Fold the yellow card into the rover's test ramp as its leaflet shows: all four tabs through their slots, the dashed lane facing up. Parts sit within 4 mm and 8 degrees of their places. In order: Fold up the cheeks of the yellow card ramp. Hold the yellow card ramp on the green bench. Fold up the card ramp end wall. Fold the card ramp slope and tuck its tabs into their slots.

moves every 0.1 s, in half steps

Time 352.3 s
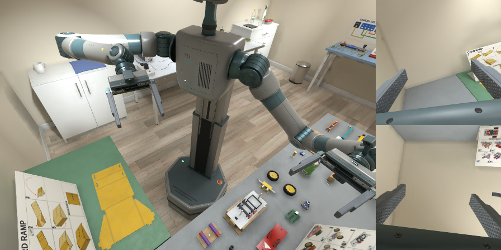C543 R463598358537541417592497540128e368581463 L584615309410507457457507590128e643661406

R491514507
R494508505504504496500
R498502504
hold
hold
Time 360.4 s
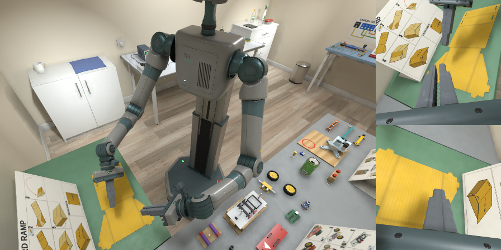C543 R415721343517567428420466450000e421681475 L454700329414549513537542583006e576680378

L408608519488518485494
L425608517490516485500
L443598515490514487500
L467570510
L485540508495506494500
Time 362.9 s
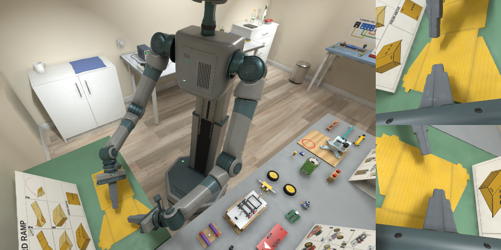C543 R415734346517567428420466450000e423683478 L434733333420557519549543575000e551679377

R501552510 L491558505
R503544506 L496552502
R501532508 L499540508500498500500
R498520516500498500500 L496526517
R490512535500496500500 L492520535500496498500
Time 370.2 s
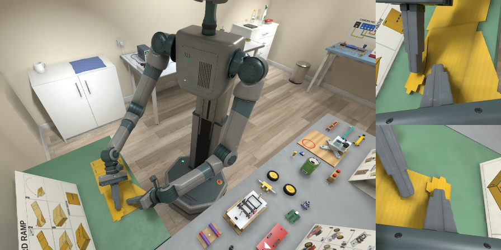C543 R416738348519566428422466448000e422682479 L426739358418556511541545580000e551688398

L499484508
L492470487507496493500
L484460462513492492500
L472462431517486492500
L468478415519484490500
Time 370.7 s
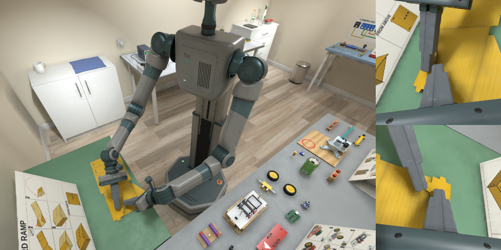C543 R416738348520566428422466448000e422682479 L423735352420559511539537584000e548686394

L464502414519484490500
L465520421519484490500
L476536444513488492500
R505498506502500498500 L486542469
R519484526509500487500e485496512 L497534488
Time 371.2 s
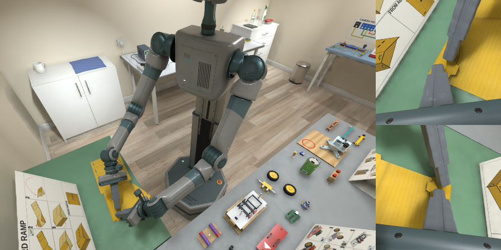C543 R416738348520566428422466448000e422682479 L417738340422561512534527590000e535679386

R540468554517500474500
R566464569524500465500
R589470572527500459500
R606484566529500456500
R618492563531500454500
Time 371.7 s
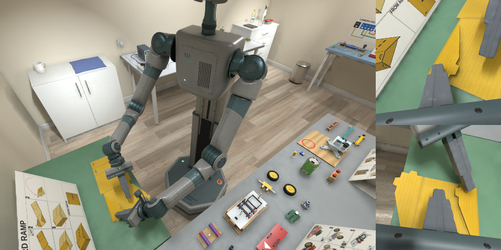C543 R431733361535570438417494445000e421683485 L417738340421560511533527590000e534678385

R625498558531500454500
R627502552531500454500
R625510540529498456500
R616516527527498459500
R584514515521498469500
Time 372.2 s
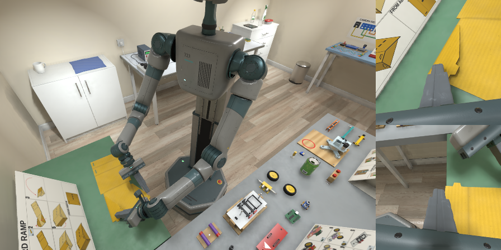C543 R454734369556568452420528447000e428686486 L417738340421560511533527590000e534678385

R549510506
R520502502
hold
hold
hold
R503514490500502500500
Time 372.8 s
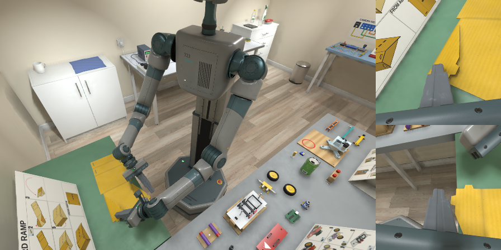C543 R458735369559566455422534448000e430687484 L417738340421560511533527590000e534678385

R504528481500504500500e506500485
R504534481
R498530484
R490518487
R485510488
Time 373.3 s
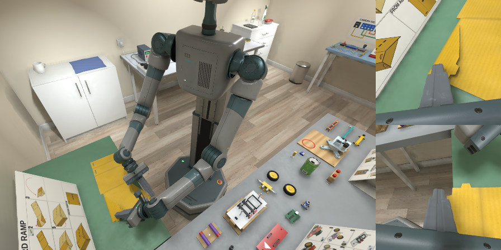C543 R458740367559566454421535449000e431687481 L417738340421560511533527590000e534678385

R483502488
R483498490
R489490491
R489480493
R489472493
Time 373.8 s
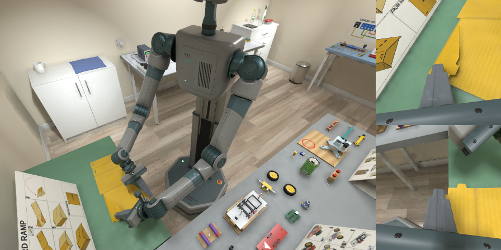C543 R456739365559566454421535449000e430686479 L417738339421560511533527590000e534678385

R487464493
R485460490
R480456486
R472452481
R463452476
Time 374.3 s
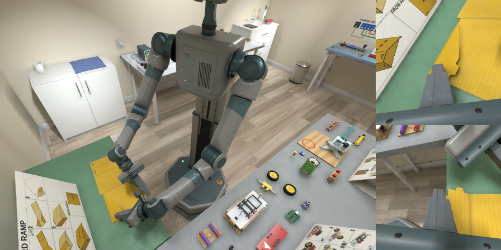C543 R453731364559566454421535449000e427685478 L417738339421560511533528590000e534678385

R457458473
R450464469
R446476466
R442486464
R439500463
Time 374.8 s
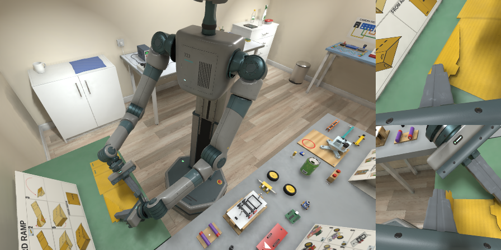C543 R444725358559566454421535449000e422681473 L417738339421560511533528590000e534678385

R439512463500502502500
R446524466
R450530469
R459538474
R465544480
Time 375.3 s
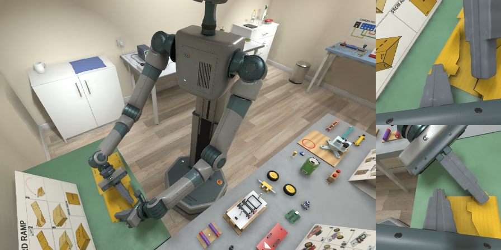C543 R434730352559566453421535449000e420677464 L417738339421560511533527590000e534678385

R474544485
R483540490
R489534493
R494528497
hold
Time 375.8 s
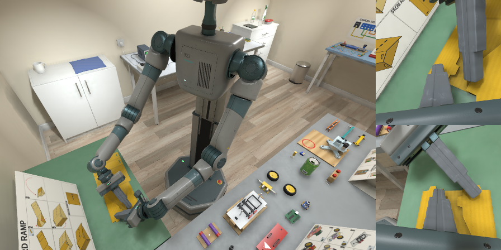C543 R431737350559566453421535449000e420675460 L417738339421560511533527590000e534678385

hold
R500504500
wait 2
R500506500 L508508503
L510496503
L518486502500504496500
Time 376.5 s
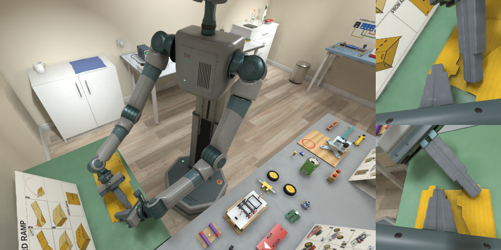C543 R431738350559566453421535449000e421675459 L417738339421561510533527590000e534678385

R500506500 L530478499500508498500
L540474495500510502500
L539472492500512504500
L536480494500512504500
L526488499500514504500
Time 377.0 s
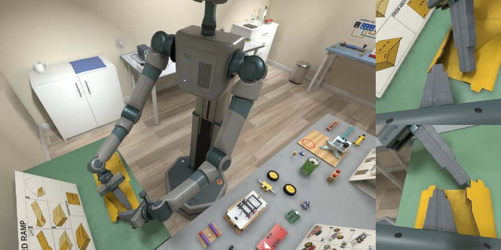C543 R431738350559566453421535449000e420675459 L423734338421560516539528588000e540679383

L511502509500514504500
L496514519502514504500
L485522528502512504500
L481526530500512504500
L487536526500508502500
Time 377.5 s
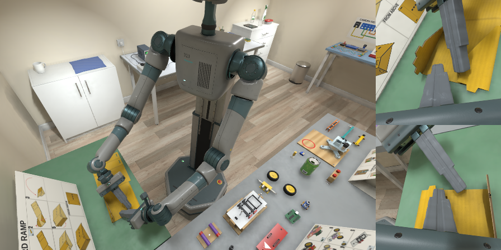C543 R431738349559566453421535449000e421675459 L422737342421557523545528585000e537677382

L494544515
L497536508
hold
hold
hold
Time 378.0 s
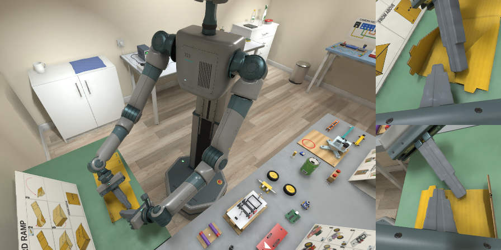C543 R431738349558566453421534449000e421675459 L422739343421556524546529584000e534676382

hold
R500504502
R497492506
R487480510500500502500
R471472511493500511500
R451468512486500522500 L500524504
R446464506481498530500
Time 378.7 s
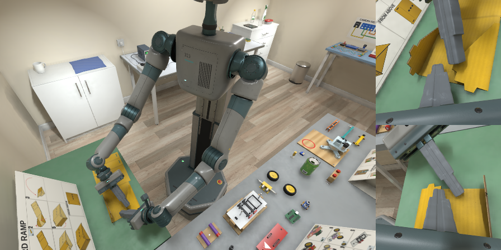C543 R428735351555568451419529449000e419676463 L421739343421556525546528584000e534676381

R454464501478498535500
R482476486478498535500
R505490475478500533500e509514527
R517498474483500524500
hold
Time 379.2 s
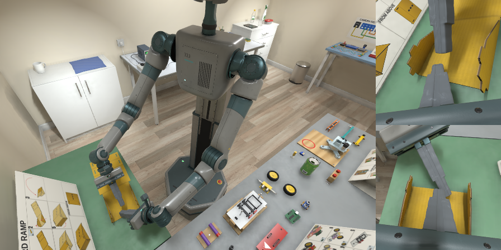C543 R424731349541571442416504446000e418678470 L421739343421556525546528584000e534676381

R505498491495500507500
hold
hold
hold
R500502500500500500527
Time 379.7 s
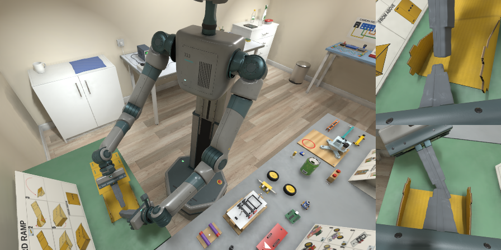C543 R425730348538571441416500446000e418678470 L421739343421556525546528584000e534676381

R498502500500500500540
R498502500500500500540
R498500500500500500540
R498500498500500500540
R496500498500500500537
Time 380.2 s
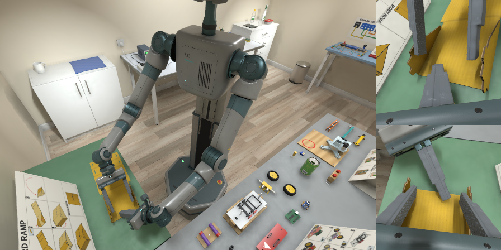C543 R425731348538571441416500446100e418678470 L421739343421556525546529584000e534676381

hold
hold
hold
R498498502
R496496504
R498498502
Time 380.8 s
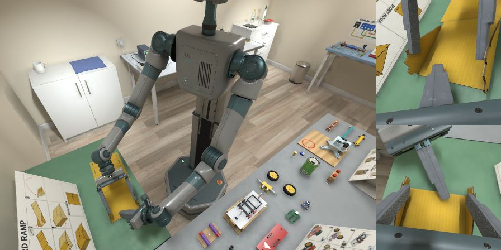C543 R424730348538571441416500446112e418678470 L421739343421555525546529584000e534676381

R500502498
hold
hold
hold
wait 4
R500500500500502500506
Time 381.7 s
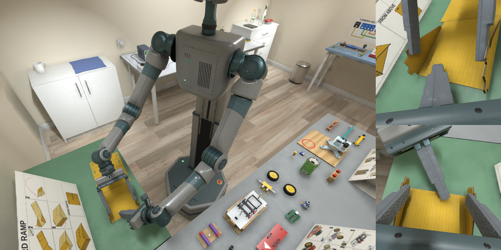C543 R424731347538571441416500446112e418678470 L421739343420555524546529584000e534676381

hold
hold
hold
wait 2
R500500500500498500491
hold
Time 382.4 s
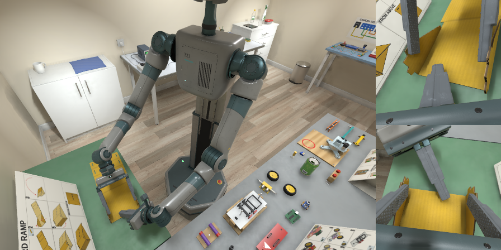C543 R424731347538571440416500446109e419678470 L421739343420555524546529584000e534676381

hold
hold
hold
hold
R490480517500502500481
R476460537500504500460 L505522506
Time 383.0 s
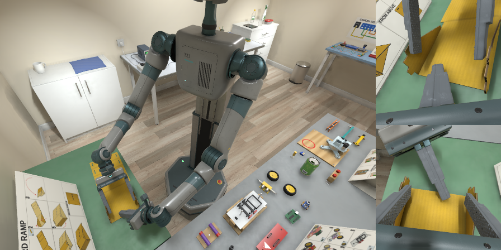C543 R424730348538571440416500446091e418678470 L421739343420555524546529584000e534676381

R455450567498512500460 L505506506
R436454590496524498460 L503490508
R426464607494534499460 L496482517500506498500
R421472616492538499462 L489478527500512502500
R419480620490540501500 L484484534503516506500
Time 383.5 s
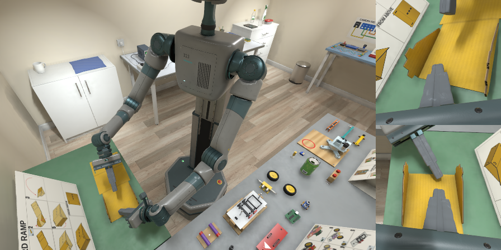C543 R411722366527569433408499462000e415680491 L420738345422556527549528583000e535677382

R417488620490540501500 L484498534503516508500
R417496620490542501500e522502638 L489524525
R415500620490542501500 L494540515
R417504622490542501500 L497536506500504502500
R417506622490542501500
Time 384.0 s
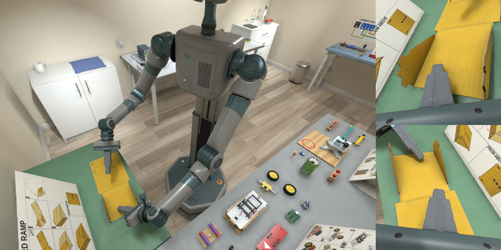C543 R395721389507564424401496488000e419681518 L418739348421552533552530580000e529673380

R415512622492542501500
R413516619492542501500
R413520619492542501500
R413524621492542501500e558492586
R415532620492542501500e559492576
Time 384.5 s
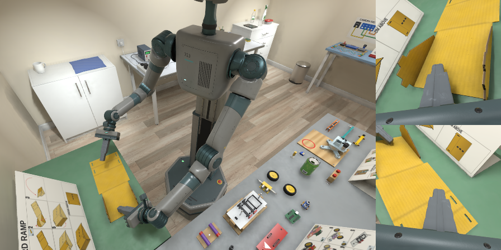C543 R378725413485560421401497516000e430680537 L417739348421551534553530580000e527671379

R417540618492542501500
R427550605492540501500
R439556585492536503500e580522509
R460546557e568524492
R479530531498514502500e547520487
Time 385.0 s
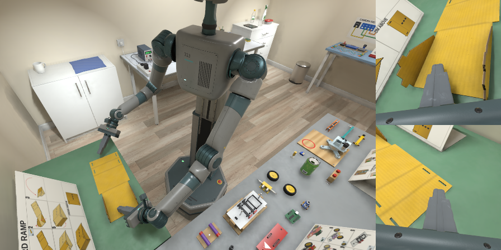C543 R366734430467556424407497538000e442681545 L417739348421551534553530579000e527671379

hold
hold
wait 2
R500500498
hold
R500500496
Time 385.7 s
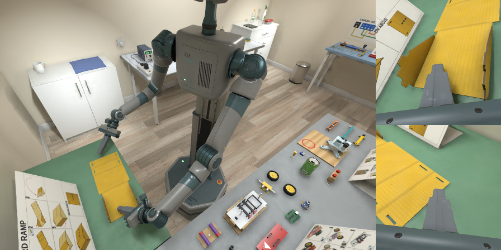C543 R366735431466556424408497539000e445682544 L417739348421551534553530579000e527671379

R499500494
hold
hold
hold
R496514502
R493528505500502500500
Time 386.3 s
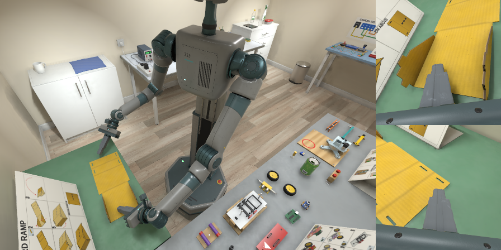C543 R366735431466556424408497539000e445682543 L417739348421551534553530579000e527671379

R493536505
R498532500
R505520491
R508510485
R510502481
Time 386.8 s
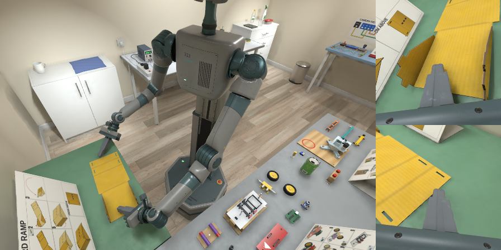C543 R365740431465556425408497540000e444683542 L417739348421551534553530579000e527671379

R512500481
R510490483500498500500
R509478487500496500500
R508462485498492500500
R510450485498488502500e474484521 L505528506
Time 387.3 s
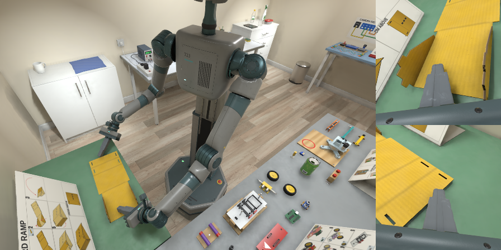C543 R366739429465556425408496540000e446684541 L417739348421551533553530579000e527671379

R512434481498486502500e467480526
R515420476496482504500
R519406470496480504500
R524394463494478505500
R531386452494476505500
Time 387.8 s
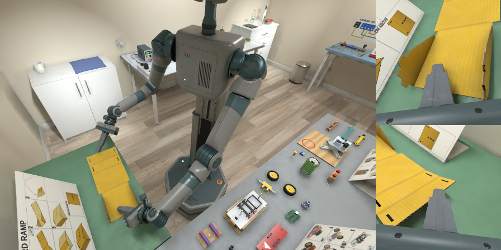C543 R368723426472554421405493530000e439680546 L417739348421551533553530580000e527671379

R536384444495474507500
R543384435495472507500e439478495
R548388426495472507500e438482483
R551396420495472507500e438486471
R557404413495474507500e443494456
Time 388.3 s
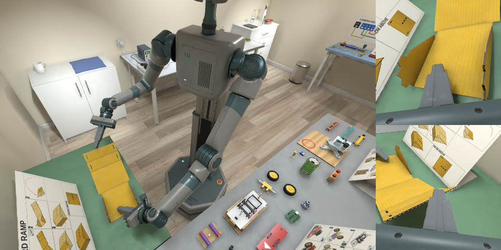C543 R375701415483551416401490513000e428676544 L417739348420551533552530580000e527671379

R560414407495476507500
R564422404495478507500
R562434404496484504500
R560446407e501538403
R555460415e526548394
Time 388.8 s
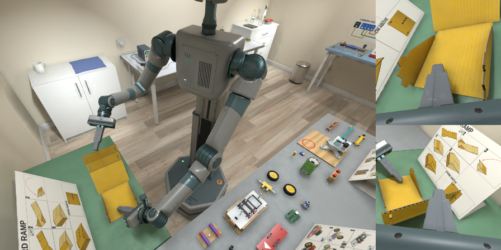C543 R386686398492549413401486501000e422678531 L417739348420551533553530580000e527671379

R548466426e535546401
R535462454e533536422
R525460487e535526450
R537486528e553520504
R555520560
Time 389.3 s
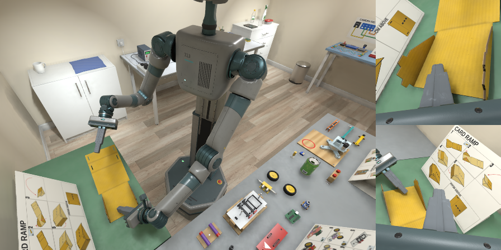C543 R393679390493548413401486501000e428685518 L417739348421550534553530580000e527672379

R568560583
R565584593498502500500
R553600597494508497500
R541608594489516495500
R529616591485522492500
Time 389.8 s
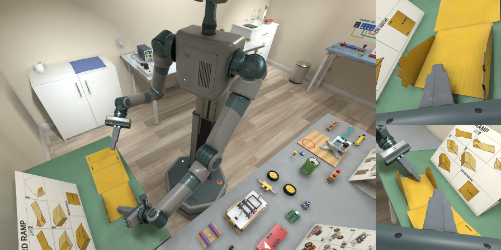C543 R404694407491546412401487504000e449686538 L417739348420551533553530580000e527671379

R520620586485524492500
R511626581483526492500e584464587
R506628574483526492500e543460580
R501628562483526494500e490458572
R496624553485524494500e431454562
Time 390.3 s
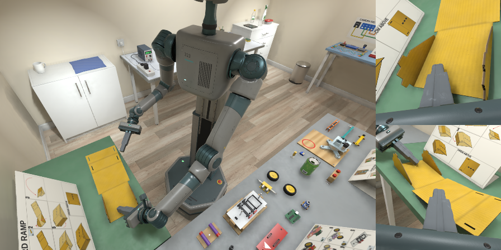C543 R407718422479537409402494520000e464679555 L417739348420551533552530580000e527671379

R490620539487524493500
R485614530489522493500
R484592520493518495500
R488558515
hold
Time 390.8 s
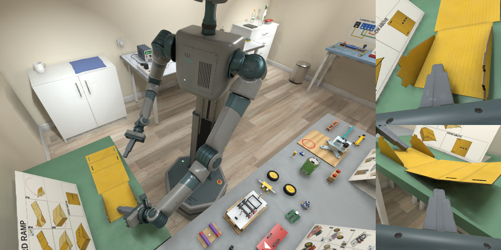C543 R405737427469531410406500533000e441673558 L417739348421551533553530580000e527672379

R498508502
hold
hold
R498500496
R493502477
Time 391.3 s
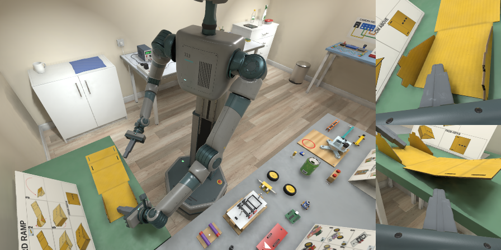C543 R405738428468531411406500534000e441672558 L417739348420551533552530580000e527671379

R485504455
R479504440
R476502434
R479502438
R484500444
